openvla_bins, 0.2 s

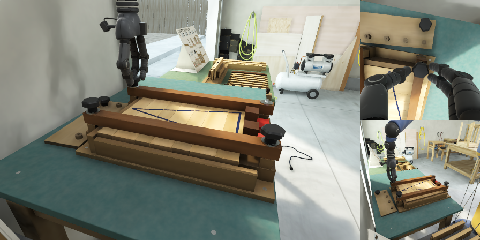R -144 -138 653, -1 88 47, 21 -46 86, 41, tips 0 -33 176, 15 31 178, -15 31 178. Base. Camera 310, 1 -89 -46

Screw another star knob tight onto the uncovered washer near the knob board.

130 128 128 128 125 127 23 128 133 128 128 123 128 128 124 128 128 128 128
